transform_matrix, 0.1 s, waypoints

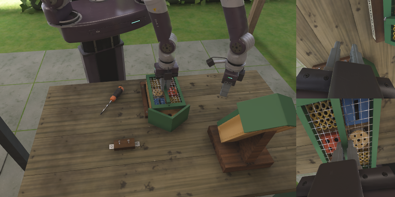R 337 111 107, 0 0 -100, -40 -92 0, 12. L 520 286 146, 0 -1 -100, 58 -81 1, 25. Base. Camera 911 -325 763, -60 36 -71, 52 86 0
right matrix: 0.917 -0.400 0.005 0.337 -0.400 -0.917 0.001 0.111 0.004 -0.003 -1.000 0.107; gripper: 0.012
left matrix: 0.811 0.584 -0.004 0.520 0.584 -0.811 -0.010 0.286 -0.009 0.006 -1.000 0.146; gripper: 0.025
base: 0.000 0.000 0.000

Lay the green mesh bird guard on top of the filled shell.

right matrix: 0.913 -0.408 0.007 0.337 -0.408 -0.913 0.004 0.111 0.005 -0.006 -1.000 0.097; gripper: 0.007
left matrix: 0.805 0.594 -0.007 0.519 0.594 -0.805 -0.008 0.286 -0.010 0.002 -1.000 0.146
